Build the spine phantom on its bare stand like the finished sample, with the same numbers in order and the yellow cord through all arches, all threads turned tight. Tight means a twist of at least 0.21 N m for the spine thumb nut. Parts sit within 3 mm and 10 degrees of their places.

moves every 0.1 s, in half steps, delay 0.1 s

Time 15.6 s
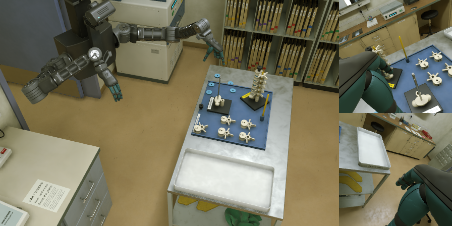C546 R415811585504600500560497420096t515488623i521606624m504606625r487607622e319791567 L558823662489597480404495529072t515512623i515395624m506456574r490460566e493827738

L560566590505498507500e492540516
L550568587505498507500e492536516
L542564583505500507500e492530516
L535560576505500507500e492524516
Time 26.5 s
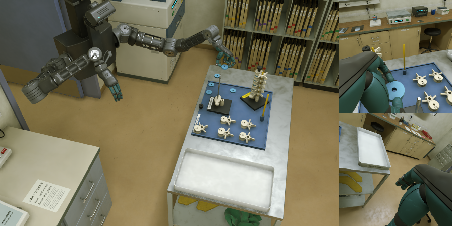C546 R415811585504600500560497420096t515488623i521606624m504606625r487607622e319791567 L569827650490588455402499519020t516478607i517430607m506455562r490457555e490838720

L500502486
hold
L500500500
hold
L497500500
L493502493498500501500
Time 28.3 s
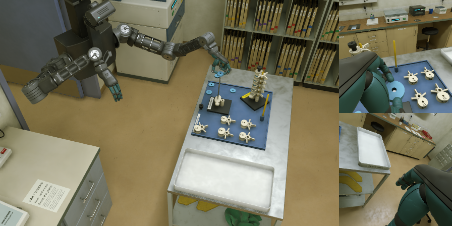C546 R415811585504600500560497420096t515488623i521606624m504606625r487607622e319791567 L563832641490588454402499519020t516478607i517430607m506455562r490457555e488843717

L500502500
hold
hold
hold
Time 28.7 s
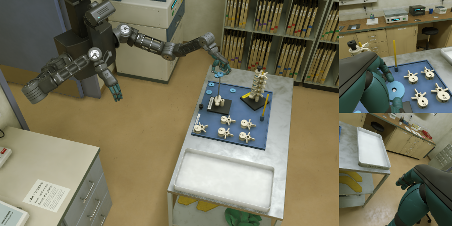C546 R415812585504600500560497420096t515488623i521606624m504606625r487607622e319791567 L563832641490588454402499519020t516478607i517430608m506455562r490457555e488843717

L500510500
L503524500
L501544502
L500560500
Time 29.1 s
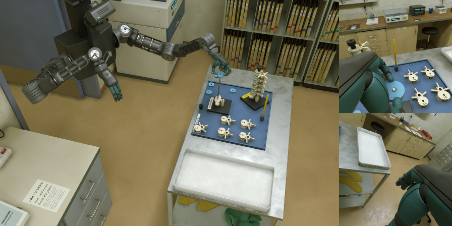C546 R415811585504600500560497420096t515488623i521606624m504606625r487607622e319791567 L563835641490588454402499519020t516478607i517430608m506455562r490457555e488844718

L500574500
L500580500
L498582501e485536523
L498582501
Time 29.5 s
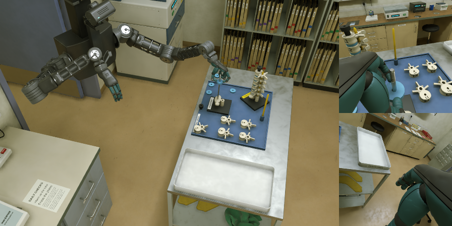C546 R415811585504600500560497420096t515488623i521606624m504606625r487607622e319791567 L563849641490588454402499519020t516478607i517430608m506455562r490457555e485852721

L500582500
L500584500
L500580500
L498576501
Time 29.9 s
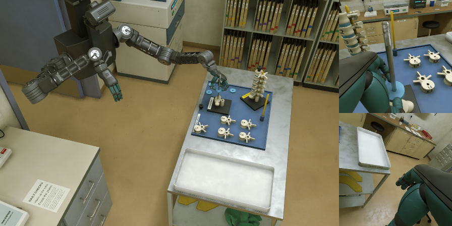C546 R415812585504600500560497420096t515488623i521606624m504606625r487607622e319791567 L563869641490588454402498519020t517478607i517430608m506455562r490457555e480861725

L500560500
L500542500
L500528500
L500518500
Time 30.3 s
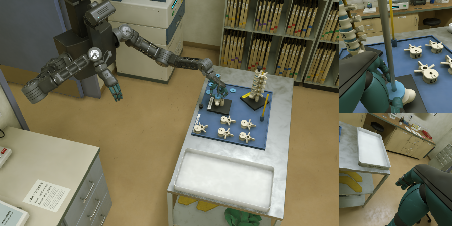C546 R415812585504600500560497420096t515488623i521606624m504606625r487607622e319791567 L563880641490588454402499519020t517478607i517430608m506455562r490457555e478864726

L500508500
hold
L500500500
hold
Lt500494498i501507498
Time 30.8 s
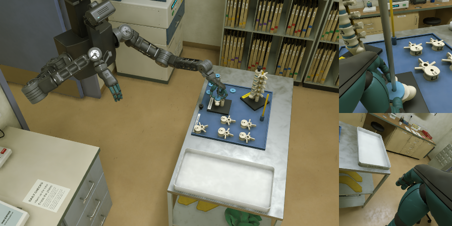C546 R415811585504600500560497420096t515488623i521606624m504606625r487607622e319791567 L563882641490588454402499519020t517478607i517430608m506455562r490457555e478865726

Lt500498499i500502499
Lt500501500i500499500
Lt500504500i500497500
Lt499506500i500495500
Lt498506501i499493500m500501505r500502505
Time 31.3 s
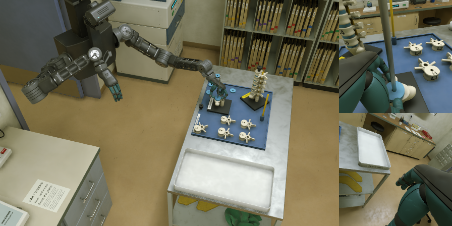C546 R415812585504600500560497420096t515488623i521606624m504606625r487607622e319791567 L563882641490588454402499519026t516481607i517426608m506455562r490457555e478865726

Lt499503500i499496500m500501506r500503506
Lt500501500m500499507r500503507
L500498503m500500506r500500506
L501492509m500500505
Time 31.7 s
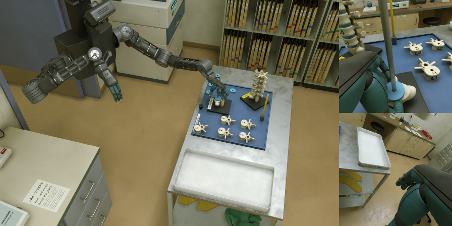C546 R415812585504600500560497420096t515488623i521606624m504606625r487607622e319791567 L563882641490588454402499519030t516484607i516422608m506456569r490461562e478865726

L503484518m500501504
L504480527r500500501
L502478538
L494478556
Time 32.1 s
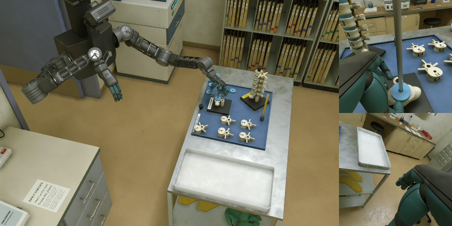C546 R415811585504600500560497420096t515488623i521606624m504606625r487607622e319791567 L563878647490588454402499519030t516484607i516422608m506457574r490460566e478864730

L486478576
L480482593
L475484599
L470488603
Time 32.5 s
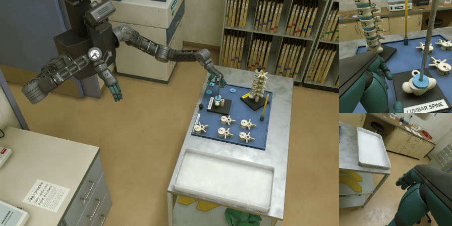C546 R415812585504600500560497420096t515488623i521606624m504606625r487607622e319791567 L559874665490588454402499519030t516484607i516422608m506457574r490460566e475867745

L467490602
L467492602
L466492600
L469492591
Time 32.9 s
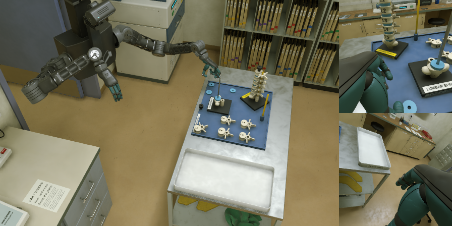C546 R415811585504600500560497420096t515488623i521606624m504606625r487607622e319791567 L552872686490588454402499519030t516484607i516422608m506457574r490460566e467868762

L473494579
L477496558
L484498539
L492498520
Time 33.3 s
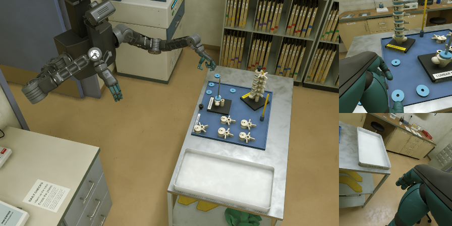C546 R415812585504600500560497420096t515488623i521606624m504606625r487607622e319791567 L547871699490588454402499519030t516484607i516422608m506457574r490460566e460870769

hold
hold
hold
hold
hold
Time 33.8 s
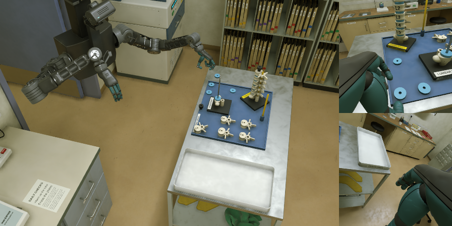C546 R415812585504600500560497420096t515488623i521606624m504606625r487607622e319791567 L547871700490588454402498519030t516484607i516422608m506457574r490460566e459870770

E494500
E476499
E448497
E416495
E386493
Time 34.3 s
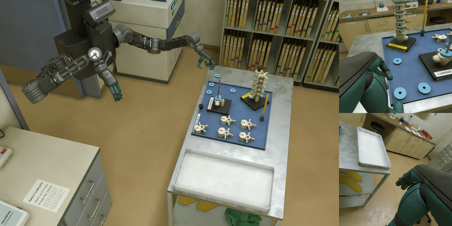C546 R415812585504600500560497420096t515488623i521606624m504606625r487607622e319791567 L547871700490588454402498519030t516484607i516422608m506457574r490460566e459870770

E361492
E345491
E337491
E338491
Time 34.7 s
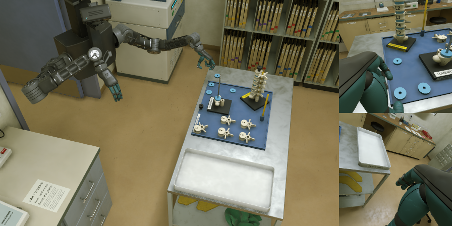C546 R415812585504600500560497420096t515488623i521606624m504606625r487607622e319791567 L547871700490588454402498519030t516484607i516422608m506457574r490460566e459870770

E349492
E367492
E394494
E426496
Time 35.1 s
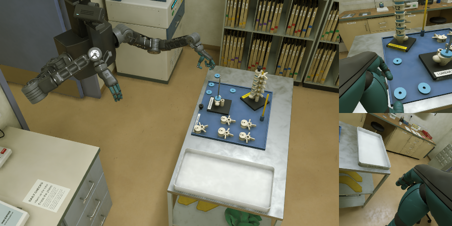C546 R415812585504600500560497420096t515488623i521606624m504606625r487607622e319791567 L547871700490588454402498519030t516484607i516422608m506457574r490460566e459870770

hold
hold
hold
hold
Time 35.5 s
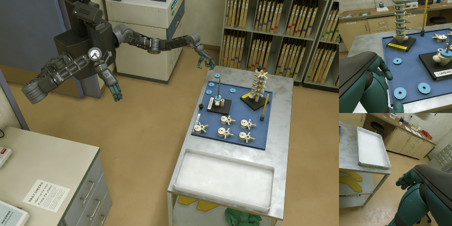C546 R415812585504600500560497420096t515488623i521606624m504606625r487607622e319791567 L547871700490588454402498519030t516484607i516422608m506457574r490460566e459870770

hold
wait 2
R519502504 L498500501500494500500
R540504510 L498498501500488500500
R566508517 L499496503500482500500
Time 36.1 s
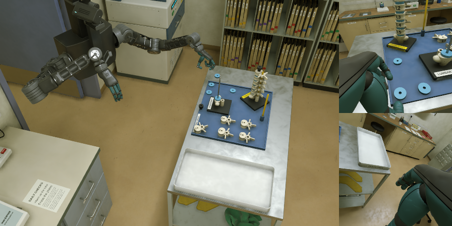C546 R417812586504600500560498420096t515488623i521606624m504606625r487607622e324791567 L547871700491588454401498516030t516484607i516422608m506457574r490460566e459871770

R584510519 L499496503500476500500
R599512524 L499494503500470500500
R606514527e597486525 L499494503500466500500
R608514527e597486532 L499494503500466500500
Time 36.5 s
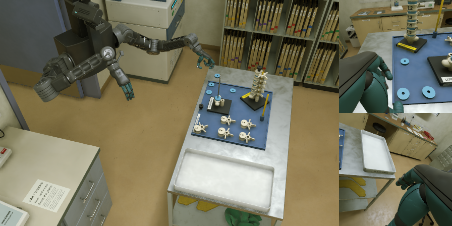C546 R435814590503600500560498420096t515488623i521606624m504606625r487607622e343788570 L547870701500588453400498498030t516484607i516422608m506457574r490460566e457872769

R608512527 L498494504500466500500
R608512527 L498494504500466500500
R606514527 L499494503500466500500e506500494
R600512525 L499494503500466500500
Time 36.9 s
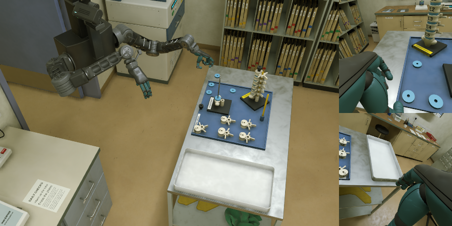C546 R458817596503600500560498420096t515488623i521606624m504606625r487607622e363788579 L547868702512588454404499473030t516484607i516422608m506457574r490460566e458874767

R588510521 L498494504501466502500
R568508516 L498496501501470502500
R544504509 L498496501500474500500
R522502505e514496515 L498498501500482500500
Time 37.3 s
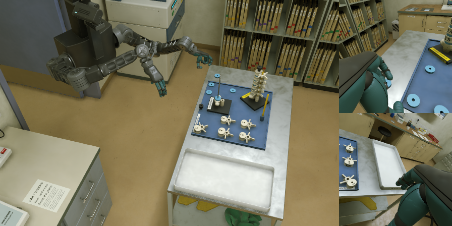C546 R475819600503600500560498420096t515488623i521606624m504606625r487607622e375789588 L547867702522588458413498451030t516484607i516422608m506457574r490460566e460874764

L497498499500488500500
L500500500
L500500500500498500500
hold
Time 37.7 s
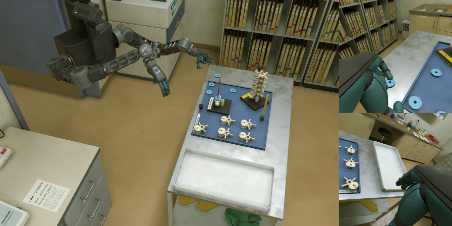C546 R477819600504600500560497420096t515488623i521606624m504606625r487607622e376788589 L547867703525588460417498444030t516484607i516422608m506457574r490460566e460874763

hold
R500500500 E501500
E510500
E527500
E551501
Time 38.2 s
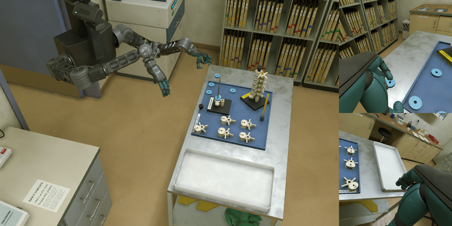C546 R477819600504600500560497420096t515488623i521606624m504606625r487607622e376788589 L547867703525588460417498444030t516484607i516422608m506457574r490460566e460874763

E576501
E601502
E624502
E643503
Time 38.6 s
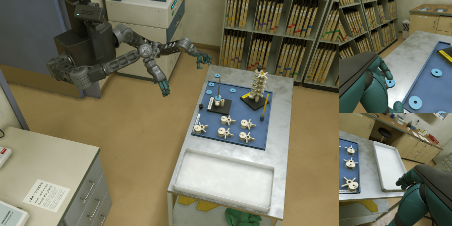C546 R477819600504600500560497420096t515488623i521606624m504606625r487607622e376788589 L547867703525588460417498444030t516484607i516422608m506457574r490460566e460874763

E660503
E672504
E681504
E685504
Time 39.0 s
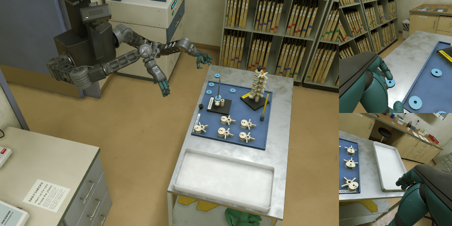C546 R477819600504600500560497420096t515488623i521606624m504606625r487607622e376788589 L547867703525588460417498444030t516484607i516422608m506457574r490460566e460874763

E684503
E679503
E670503
E658503
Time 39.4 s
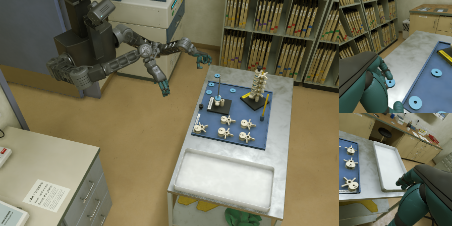C546 R477819600504600500560497420096t515488623i521606624m504606625r487607622e376788589 L547867703525588460417498444030t516484607i516422608m506457574r490460566e460874763

E641503
E621502
E597502
E572501
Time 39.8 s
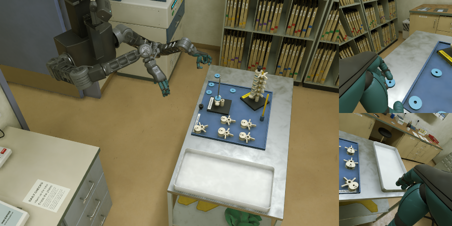C546 R477819600504600500560497420096t515488623i521606624m504606625r487607622e376788589 L547867703525588460417498444030t516484607i516422608m506457574r490460566e460874763

E545501
hold
hold
hold
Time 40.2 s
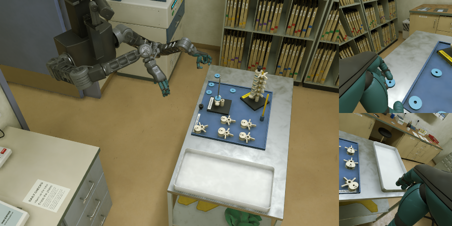C546 R477819600504600500560497420096t515488623i521606624m504606625r487607622e376788589 L547867703525588460417498444030t516484607i516422608m506457574r490460566e460874763

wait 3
L503500499
B502497496
B507489486
B513478472
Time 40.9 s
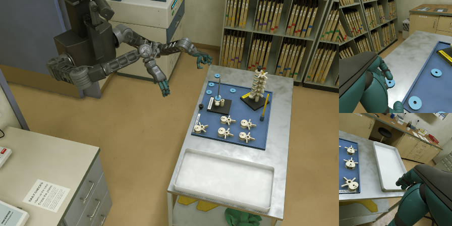C546 R477819600504600500560497420096t515488623i521606624m504606625r487607622e375788588 L548867702525588460417498445030t516484607i516422608m506457574r490460566e461874762

B518468459
L495502491 B524460448
R499500497 B531454440
B537450433
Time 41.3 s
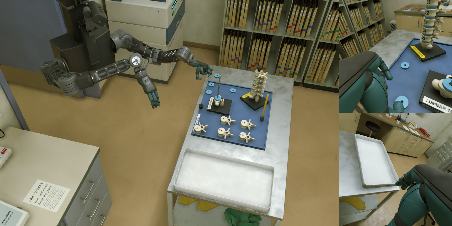C546 R458819569504600499549497413096t515488623i521606624m504606625r487607622e353788568 L542867661519588457410498456030t516484607i516422608m506457574r490460566e464874727

B541448429
B544449427
B546453428
B546458432
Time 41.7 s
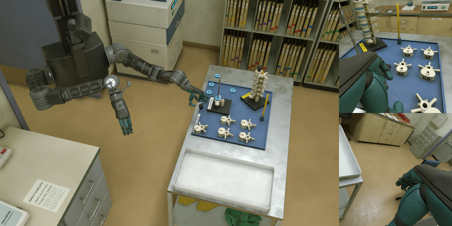C546 R430819529504600498532497405096t515488623i521606624m504606625r487607622e330788549 L528867604511588454404498473030t516484607i516422608m506457574r490460566e465874689

B543464439
B538472447
B532479457
B523486469
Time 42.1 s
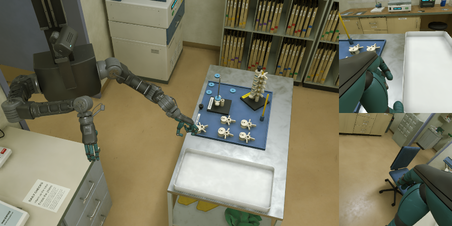C546 R398819492503600498514497401096t515488623i521606624m504606625r487607622e304788532 L509867548503588453400498491030t516484607i516422608m506457574r490460566e462874644

B513492483
hold
hold
hold
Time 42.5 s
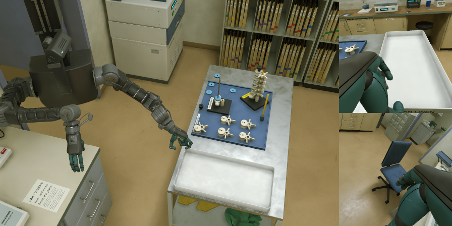C546 R387819482503600498508498400096t515488623i521606624m504606625r487607622e296788527 L502867531500588453400498497030t516484607i516422608m506457574r490460566e460874629

hold
L498500496500500500500
hold
hold
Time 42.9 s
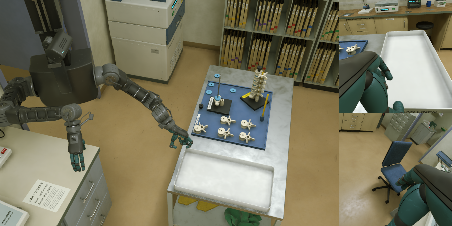C546 R388819483503600498509497400096t515488623i521606624m504606625r487607622e296788527 L502867532500588453400498497030t516484607i516422608m506457574r490460566e461874629

hold
Le482516484
Le464534468
Le453540457
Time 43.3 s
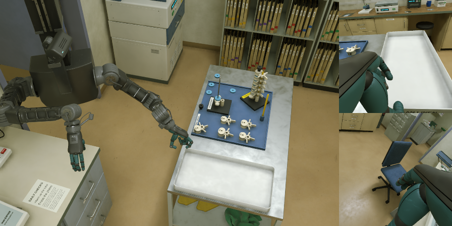C546 R388819483503600498509497400096t515488623i521606624m504606625r487607622e296788527 L502867532500588453400498497030t516484607i516422608m506457574r490460566e457877626

Le451536453
Le448532451
L500502500e448528451
Le459520460
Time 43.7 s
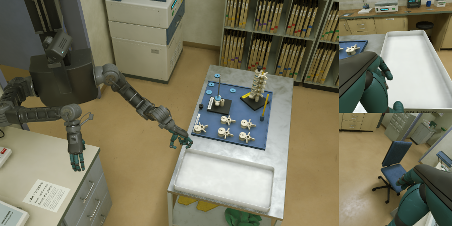C546 R388819483503600498509497400096t515488623i521606624m504606625r487607622e296788527 L502867532500588452400498497030t516484607i516422608m506457574r490460566e446884616

hold
L500500500
hold
hold
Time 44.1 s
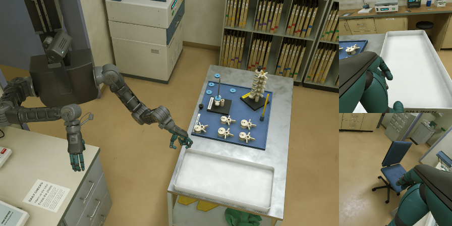C546 R388819483503600498509497400096t515488623i521606624m504606625r487607622e296788527 L502867532500588453400498497030t516484607i516422608m506457574r490460566e444885613

hold
Lt500500501i500499502
Lt502503507i500494509m499499510
Lt504512514i502484516m499489532
Lt500521515i504477514m499460547
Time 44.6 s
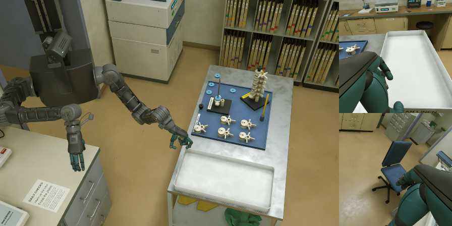C546 R388819483503600498509497400096t515488623i521606624m504606625r487607622e296788527 L502867532500588453400499497032t516485609i516420611m506457577r490460566e444885614

Lt497522509i505483507m501447539
Lt497516502i505491500m501455517
Li504497499m501472502
Lt500503499m501486499
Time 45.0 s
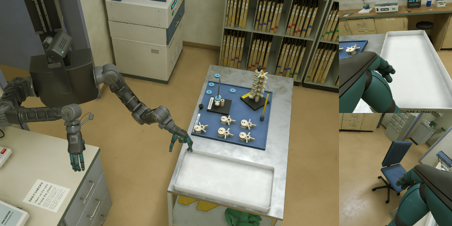C546 R388819483503600498509497400096t515488623i521606624m504606625r487607622e296788527 L502867532500588453400499497095t515510624i521397625m506404626r490460566e444885614

hold
Lm500498500
hold
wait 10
L511502511500494500500t500485502i501507500m500510500
